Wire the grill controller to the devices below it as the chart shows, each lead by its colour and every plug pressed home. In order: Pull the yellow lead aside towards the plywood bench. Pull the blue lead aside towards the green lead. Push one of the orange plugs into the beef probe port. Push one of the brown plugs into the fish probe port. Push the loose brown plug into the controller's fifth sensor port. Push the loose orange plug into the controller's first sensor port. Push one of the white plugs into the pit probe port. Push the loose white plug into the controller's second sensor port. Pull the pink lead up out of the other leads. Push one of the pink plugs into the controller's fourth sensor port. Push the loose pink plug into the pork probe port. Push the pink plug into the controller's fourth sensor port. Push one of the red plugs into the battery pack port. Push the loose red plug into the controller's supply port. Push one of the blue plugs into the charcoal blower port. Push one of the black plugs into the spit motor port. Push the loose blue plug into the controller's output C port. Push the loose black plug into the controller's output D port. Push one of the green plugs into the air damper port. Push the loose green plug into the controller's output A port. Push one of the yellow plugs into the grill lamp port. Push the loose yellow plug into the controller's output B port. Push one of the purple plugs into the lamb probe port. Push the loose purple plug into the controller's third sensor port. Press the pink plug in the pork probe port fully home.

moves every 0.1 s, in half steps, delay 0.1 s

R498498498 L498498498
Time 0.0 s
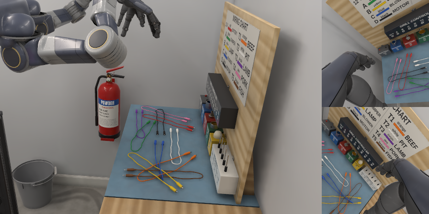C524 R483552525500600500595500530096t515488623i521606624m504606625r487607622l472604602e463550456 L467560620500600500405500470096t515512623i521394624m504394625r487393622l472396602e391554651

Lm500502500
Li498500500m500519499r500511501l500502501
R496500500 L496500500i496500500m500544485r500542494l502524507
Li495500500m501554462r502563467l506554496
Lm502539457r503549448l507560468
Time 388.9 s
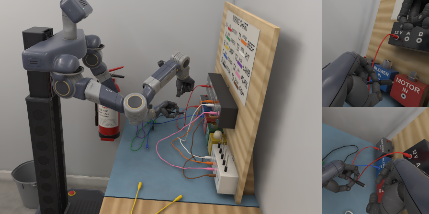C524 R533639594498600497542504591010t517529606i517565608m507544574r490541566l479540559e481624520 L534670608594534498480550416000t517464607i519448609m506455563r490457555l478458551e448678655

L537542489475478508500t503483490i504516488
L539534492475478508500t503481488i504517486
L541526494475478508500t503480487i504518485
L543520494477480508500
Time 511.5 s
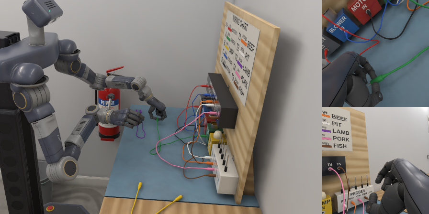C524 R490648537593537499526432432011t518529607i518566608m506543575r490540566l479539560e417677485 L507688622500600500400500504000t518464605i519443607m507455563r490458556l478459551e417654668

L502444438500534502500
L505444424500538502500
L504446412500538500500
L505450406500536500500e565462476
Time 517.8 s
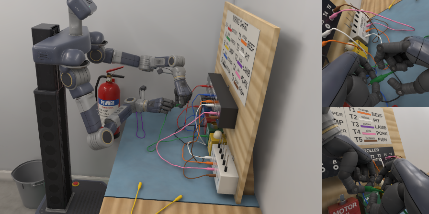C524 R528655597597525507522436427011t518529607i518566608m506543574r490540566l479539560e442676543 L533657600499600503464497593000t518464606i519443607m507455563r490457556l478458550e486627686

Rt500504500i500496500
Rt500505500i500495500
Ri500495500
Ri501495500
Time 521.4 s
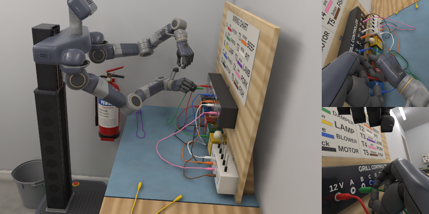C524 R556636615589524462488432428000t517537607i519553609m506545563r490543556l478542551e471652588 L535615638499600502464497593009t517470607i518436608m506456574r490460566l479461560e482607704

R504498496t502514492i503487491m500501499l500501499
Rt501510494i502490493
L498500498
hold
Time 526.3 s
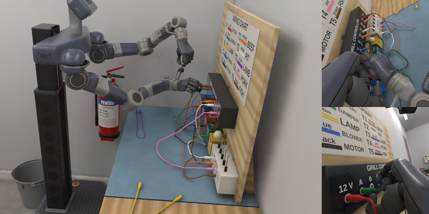C524 R562635615590524463489432428012t518527607i518565608m506543575r490540565l478540557e472648591 L535614640499600503464497593009t517470607i518436608m506456574r490460566l479461560e482606705

R459472510475490506500t500501500m500500499l501500501
R443472505471482509500t500501499
R428472497473478512500t500502499m500500498e489542427
R413484484481478512500l500499501e477548422
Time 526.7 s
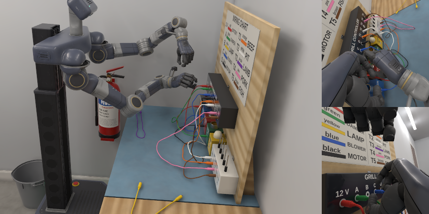C524 R553629617591523467497421438012t518527607i518564608m506544576r490540566l479540559e472654582 L535614640499600503464497593009t517470607i518436608m506456574r490460566l479461560e481606705

R401506467495476512500t500502500m500500499e459560422
R398530452507478511500t499500500i499501500e439568424
R403546445515482509500e420570432
R413558442521486508500i500501500e405568439
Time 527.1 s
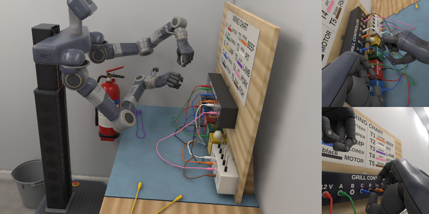C524 R533631612594530482515418444010t518529606i518565608m506544574r490540566l478539560e463666565 L535614640499600503464497593009t517470607i518436608m506456574r490460566l479461560e481606705

R425564443522488506500e391564446
R440558450520492504500e387552459
R453548462518494502500e394540476
R468530475512496501500
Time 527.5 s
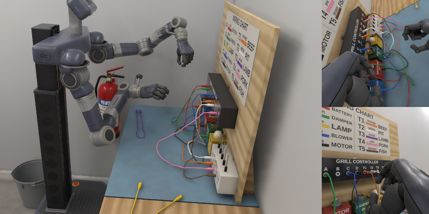C524 R517644600593536496525428435011t517528606i518565608m506544574r490540566l478539560e439680553 L535614639499600503464497593009t517470607i518436608m506456574r490460566l479461560e481606705

R485512489
L498498500
hold
hold
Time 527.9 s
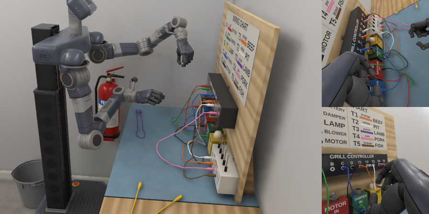C524 R513648597593537500527432432011t517528606i518565608m506544574r490540566l478539560e429683552 L535614640499600503464497593009t517470607i518436608m506456574r490460566l479461560e482606705

R498500500 B500498500
B499493500
B497484501
B495476501
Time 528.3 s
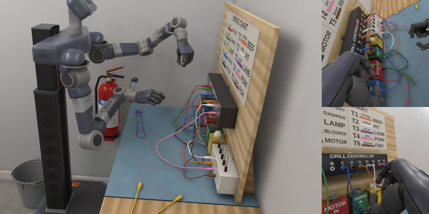C524 R513648596593537499527432432011t517528606i518565608m506544574r490540566l478539560e428683549 L535614638499600502464497593009t517470607i518436608m506456574r490460566l479461560e481606702

R495498489502500498500 B494468501
B493461500
B492454501
B491448501
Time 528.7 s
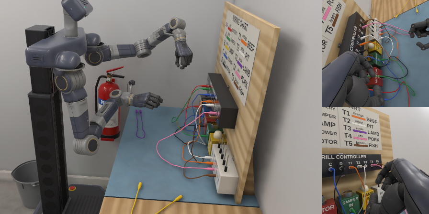C524 R509648581593537500526432432011t517528606i518565608m506544574r490540566l478539560e425683532 L531614623499600503463497593009t517470607i518436608m506456574r490460566l479461560e477606685

R498500498 B490443501
B489439501
B489436502
B489434502
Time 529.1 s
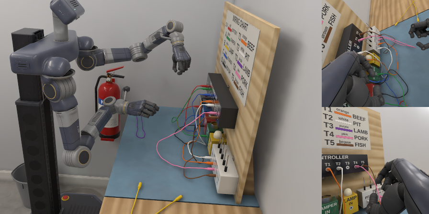C524 R504648556593537500527432432011t517528606i518565608m506544574r490540566l478539560e420683506 L526614598499600503463497593009t517470607i518436608m506456574r490460566l479461560e471606659

B488432501
B488431501
B488432502
B488433502
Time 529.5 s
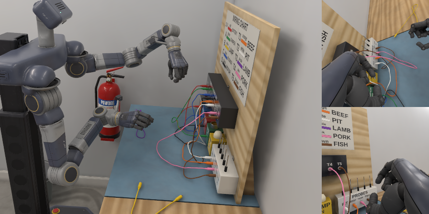C524 R499648530593537500527432432011t517528606i518565608m506544574r490540566l478539560e416683484 L521614572499600503463497593009t517470607i518436608m506456574r490460566l479461560e467606637

B488436501
B489440501
B490444501
B491449501
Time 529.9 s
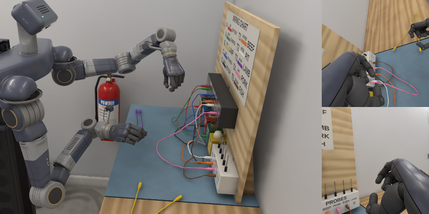C524 R493648502593537501527432432011t517528606i518565608m506544574r490540566l478539560e410683456 L515614544499600503462497593009t517470607i518436608m506456574r490460566l479461560e461606609

B493455501
B494462501
B494470501
B496478501
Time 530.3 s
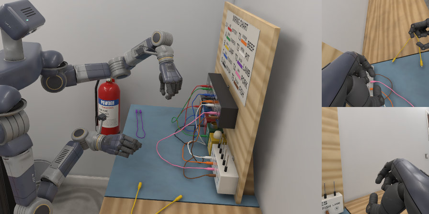C524 R490648482593537501528432432011t517528606i518565608m506544574r490540566l478539560e407683436 L511614524499600503462497592009t517470607i518436608m506456574r490460566l479461560e457606589

B498485500
B499493500
hold
hold
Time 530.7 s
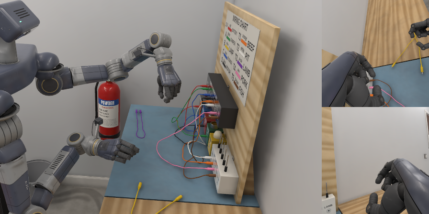C524 R488648475593537501528432432011t517528606i518565608m506544574r490540566l478539560e405683429 L510614517499600503462497592009t517470607i518436608m506456574r490460566l479461560e455606582

hold
hold
hold
hold
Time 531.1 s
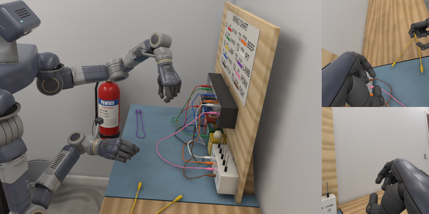C524 R489648476593537501528432432011t517528606i518565608m506544574r490540566l478539560e405683429 L510614518499600503462497592009t517470607i518436608m506456574r490460566l479461560e455606582

hold
hold
R501500486500504500500 L503518486500498500500
R504500476500506500500 L509538471500496500500
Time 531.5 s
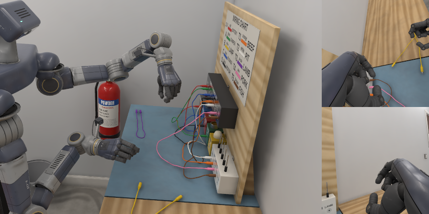C524 R489648475593537501527432432011t517528606i518565608m506544574r490540566l478539560e405683429 L510615518499600503462497592009t517470607i518436608m506456574r490460566l479461560e455606582

R502500480 L516558457500494500500
L521570450500492500500
R498498498 L523580444498490498500e510538477
L526586440498490498500e509542473
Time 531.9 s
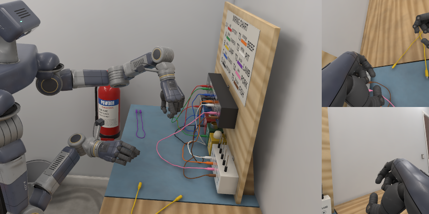C524 R489648472593537499526432431011t517528606i518565608m506544574r490540566l478539560e403684428 L514628508499600503457497590009t517470607i518436608m506456574r490460566l479461560e457613578

L528590440498488500500e509542467
L529592442498486500500e509540463
L531592443498486498500e508538461
L533592445498486498500
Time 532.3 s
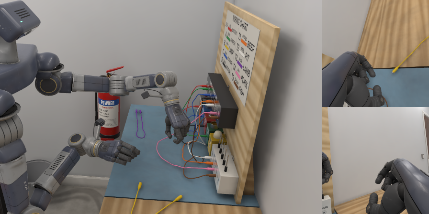C524 R489648472593537499526432431011t517528606i518565608m506544574r490540566l478539560e404684428 L522651494499600501448498585009t517470607i518436608m506456574r490460566l479461560e460623569

L535590447498484498500
L537590451498482498500
L538582461498482496500
L535570471498482496500
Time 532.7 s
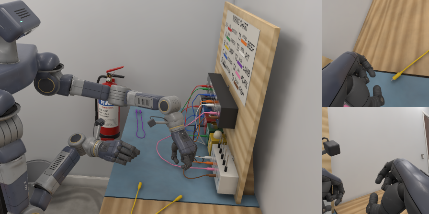C524 R489648472593537499526432431011t517528606i518565608m506544574r490540566l478539560e404684428 L529669484499600501439499579009t517470607i518436608m506456574r490460566l479461560e461629560

L530554483500486498500
L523538492500492498500
L512518499
L502504500
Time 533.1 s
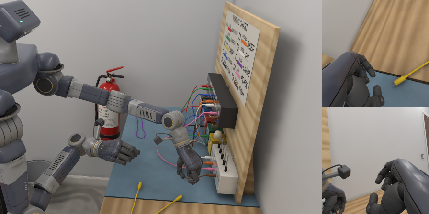C524 R489648472593537499526432431011t517528606i518565608m506544574r490540566l478539560e404684428 L535680480500600500433499574009t517470607i518436608m506456574r490460566l479461560e460633552

L500498502
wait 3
L498496502
R498500502
hold
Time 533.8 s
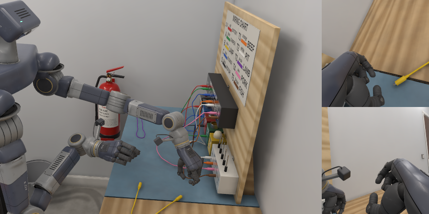C524 R489648472593537499526432431011t517528606i518565608m506544574r490540566l478539560e404684428 L536680481500600500433500574009t517470607i518436608m506456574r490460566l479461560e460633552

hold
R498498500
hold
L492502495
L483512488500498500500e500502502
L477528484500494500500
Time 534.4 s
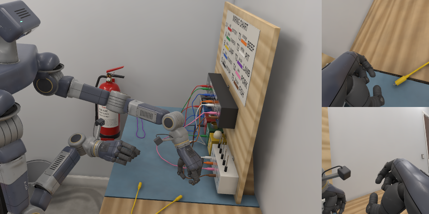C524 R489648472593537499526432431011t517528606i518565608m506544574r490540566l478539560e404684428 L535680480500600500433500574009t517470607i518436608m506456574r490460566l479461560e460633552

L476540482498494500500
L477548484498496500500
L485550491
L492544495500498500500
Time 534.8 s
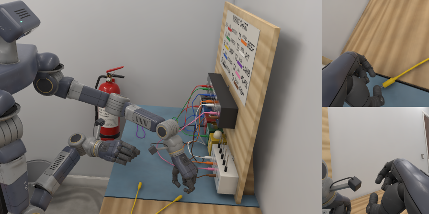C524 R489648472593537499526432431011t517528606i518565608m506544574r490540566l478539560e404684428 L531688477500600500430500571009t517470607i518436608m506456574r490460566l479461560e459637552

L496532500
L498522500
L498514500
L496508500
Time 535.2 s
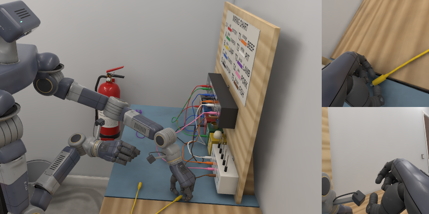C524 R489648472593537499526432431011t517528606i518565608m506544574r490540566l478539560e404684428 L530697476500600500429500571009t517470607i518436608m506456574r490460566l479461560e458641551

hold
hold
Lt500496500i500504500
Lt500495500i500505500
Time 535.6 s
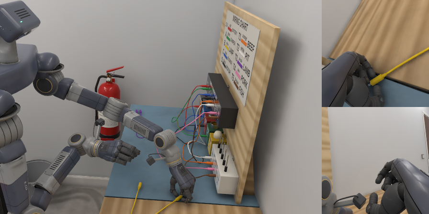C524 R489648472593537499526432431011t517528606i518565608m506544574r490540566l478539560e404684428 L530698476500600500429500571009t517470607i518436608m506456574r490460566l479461560e457642551

Li501505500
Li501505500
Lt500499500i501505500
Lt500501499i500502499
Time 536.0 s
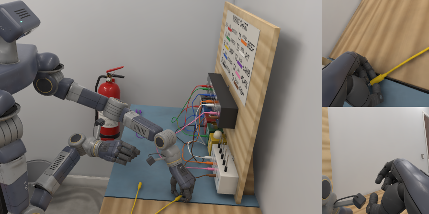C524 R489648472593537499526432431011t517528606i518565608m506544574r490540566l478539560e404684428 L530698476500600500429500571002t517466607i519441608m506456574r490460566l479461560e457642551

Lt501494495i501507495m500500498r500499498l500499498
Lt502487492i502512492m500500497r500500497l501500497
Lt502485492i503513492m500500497r500500497l501499497
Lt502485492i503514492m500500497r500500497l501499497
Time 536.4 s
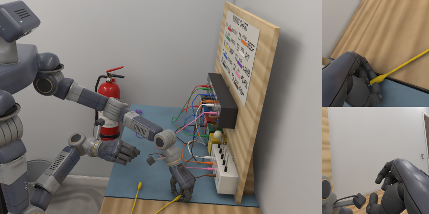C524 R489648472593537499526432431011t517528606i518565608m506544574r490540566l478539560e404684428 L530698476500600500429500571000t518465605i519444606m506456572r490460564l479461557e457642551

Lt502485493m500500497r500500497
Lm500500497r500500497l500500498
Lm500500497r500500497l500500498
L498496502
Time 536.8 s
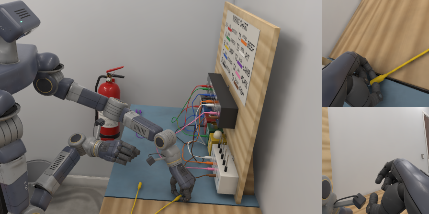C524 R489648472593537499526432431011t517528606i518565608m506544574r490540566l478539560e404684428 L530698476500600500429500571000t518464605i519444607m506456568r490460560l479460554e457642551

L498486502i503515491m500500497r500499497l500499498
L498472502
L496454502500504500500e509476507
L491442505500506502500m500499498r499499499l500499499
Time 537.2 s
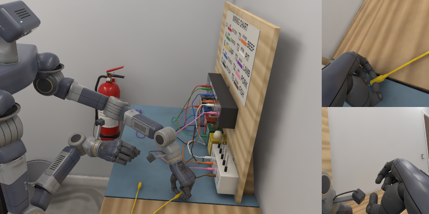C524 R489648472593537499526432431011t517528606i518565608m506544574r490540566l478539560e404684428 L530692476500600500430500572000t518464605i519444607m506456565r490459557l478459552e458639552

L487428509502510500500
L479418512502516500500
L468408517502522502500r500498499
L458406520502526502500e505464533
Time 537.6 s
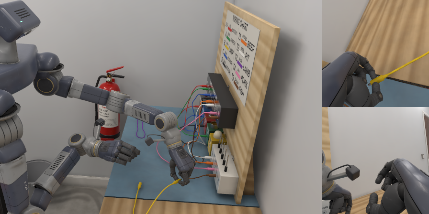C524 R489648472593537499526432431011t517528606i518565608m506544574r490540566l478539560e404684428 L527677478500600501437499577000t518464605i519444607m506455563r490458556l478458551e460635556

L448414519502528502500e505466531
L444428515502530502500e504474522
L449448503502528502500e503482510
L459464492502524502500
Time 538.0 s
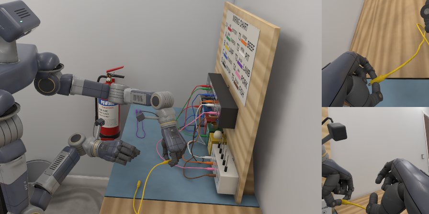C524 R489648472593537499526432431011t517528606i518565608m506544574r490540566l478539560e404684428 L515659482499600502457498590000t518464605i519444607m506455563r490457556l478458551e460627564

L470480481502516502500
R500500502 L478490478502510502500
R507500515 L487496487
R512500527498500500500
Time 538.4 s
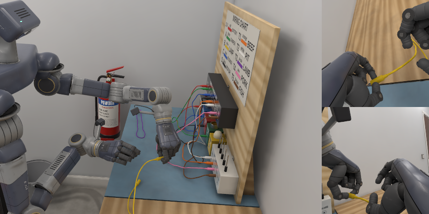C524 R490648473593537499526432431011t517528606i518565608m506544574r490540566l478539560e404684428 L510656478499600504465496593000t518464605i519444607m506455563r490457556l478458551e461626562

R508498523
hold
hold
hold
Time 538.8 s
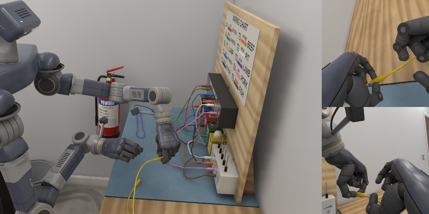C524 R492648476593537498526431432011t517528606i518565608m506544574r490540566l478539560e410682430 L510656478498600504465496593000t518464605i519444607m506455563r490457556l478458551e461626561

hold
hold
R498500500 L498500500
L498500500
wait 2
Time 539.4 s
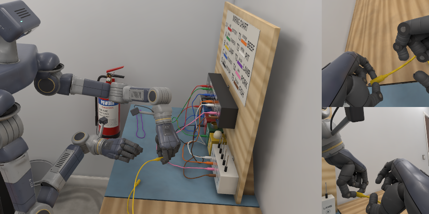C524 R492648476593537498526432432011t517528606i518565608m506544574r490540566l478539560e410682430 L510657478498600504465496593000t518464605i519444607m506455563r490457556l478458551e461626561

B500503500
B501510499
B501521499
B501533499
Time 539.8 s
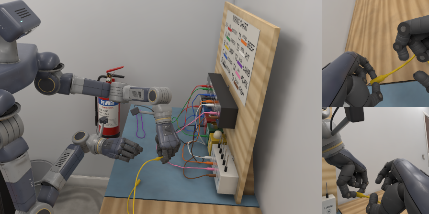C524 R492648478593537498526432432011t517528606i518565608m506544574r490540566l478539560e410682432 L510657480498600504465495593000t518464605i519444607m506455563r490457556l478458551e461626563

B502543498
B503550498
B503557498
B503562497
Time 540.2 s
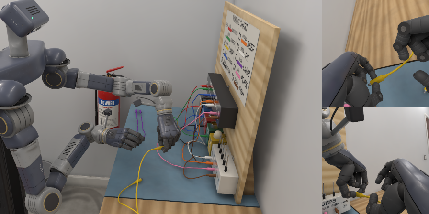C524 R493648498593537498526431432011t517528606i518565608m506544574r490540566l478539560e411682449 L511657500498600504465496594000t518464605i519444607m506455563r490457556l478458551e463626581

B504564497
B504564497
B503563497
B503560497
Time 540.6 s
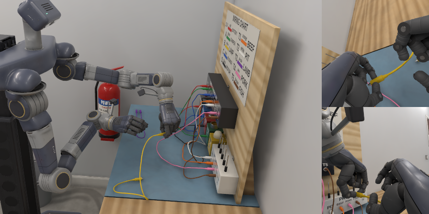C524 R495648525593537497525431432011t517528606i518565608m506544574r490540566l478539560e412682477 L513657527498600504466496594000t518464605i519444607m506455563r490457556l478458551e465626607

B503555498
B503548498
B502539498
B501529499
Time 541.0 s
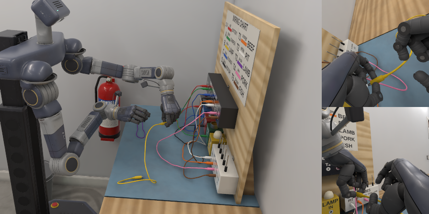C524 R496648548593537496524431432011t517528606i518565608m506544574r490540566l478539560e414682501 L515656549498600503467496594000t518464605i519444607m506455563r490457556l478458551e468626631

B501518499
B501508500
B504508500
B510518500
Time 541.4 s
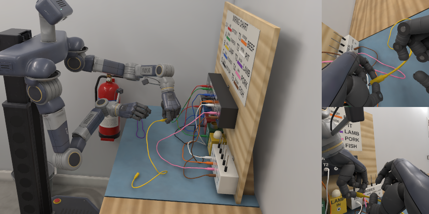C524 R497648554593537496524431431011t517528606i518565608m506544574r490540566l478539560e414682509 L516656556498600504467496594000t518464605i519444607m506455563r490457556l478458551e469626639

B517531500
B522542500
B525549500
B526551500
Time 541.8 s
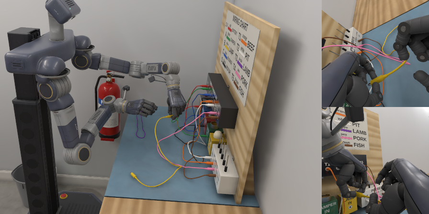C524 R506648568593537496524432431011t517528606i518565608m506544574r490540566l478539560e422682521 L524657570498600504467496594000t518464605i519444607m506455563r490457556l478458551e476626652

B526548500
Lt502486493i503515489 B523542500
B517532500
B510520500
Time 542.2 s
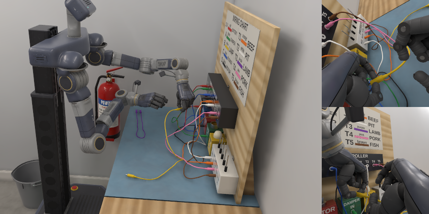C524 R517648589593537496524431431011t517528606i518565608m506544574r490540566l478539560e433682542 L536657590498600503467496594000t518464605i519444607m506455563r490457556l478458551e488626672

hold
Lt502484491i503516490
hold
hold
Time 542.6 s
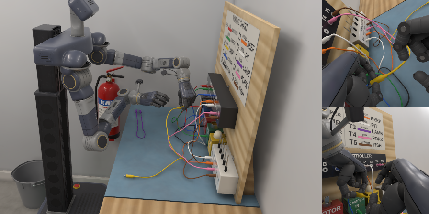C524 R518648591593537496524432431011t517528606i518565608m506544574r490540566l478539560e435682547 L537656592499600504467496594000t518464605i519444607m506455563r490457556l478458551e490626677

hold
hold
hold
hold
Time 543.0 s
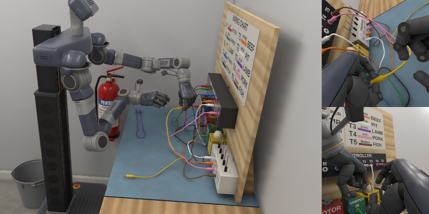C524 R519648591593537496524431431011t517528606i518565608m506544574r490540566l478539560e436682547 L538657593498600504467496594000t518464605i519444608m506455563r490457556l478458551e490626677

hold
hold
R508506501502502498500
R520512500504502496500
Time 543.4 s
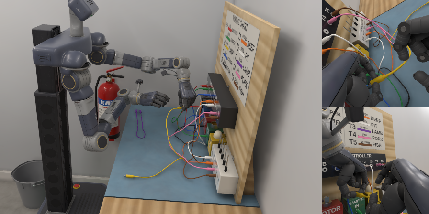C524 R519648591593537496524432431011t517528606i518565608m506544574r490540566l478539560e436682547 L537657593498600504467496594000t518464605i519444608m506455563r490457556l478458551e490626677

R530516501509504493500
R534520499511504491500
R536520497507504493500
R534516497504504496500
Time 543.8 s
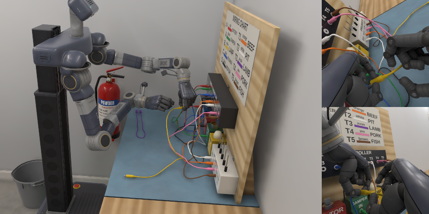C524 R527653591595531495518435426011t517528606i518565608m506544574r490540566l478539560e440681548 L537657593498600504467496594000t518464605i519444608m506455563r490457556l478458551e490626677

R526514496e520492498
R516510496e511494493
R506506497
hold
